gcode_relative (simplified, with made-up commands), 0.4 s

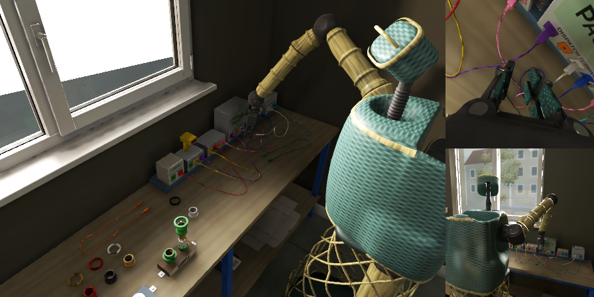R 771 -229 124, 11 6 -99, 49 -87 0, 30. Camera -107 1064 1162, 51 -62 -59, -77 -64 1

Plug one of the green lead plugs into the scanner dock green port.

G91 G1 X-55.6 Y-23.8 Z-14.5 A-0.9 B1.8 C29.6 S30.0
